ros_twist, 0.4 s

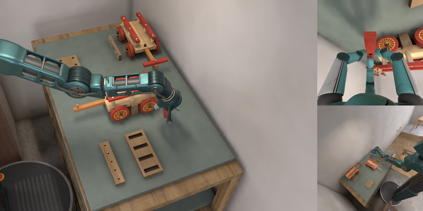R 697 -128 929, 17 50 -85, -68 68 27, 17, tips 0 -18 152, 17 10 152, -11 7 149. Base. Camera 235 -985 2040, 29 58 -76, 92 -37 7

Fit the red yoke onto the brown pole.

twist: {linear: {x: 0.000, y: 0.000, z: 0.065}, angular: {x: 0.00, y: 0.00, z: 0.00}}
gripper: {position: 0.002}
thumb: {thumb_x: 0.000, thumb_y: 0.000, thumb_z: 0.000}
index: {index_x: 0.000, index_y: 0.000, index_z: 0.000}
middle: {middle_x: 0.000, middle_y: 0.000, middle_z: 0.000}
cmd_vel: {linear: {x: 0.000, y: 0.000}, angular: {z: 0.000}}
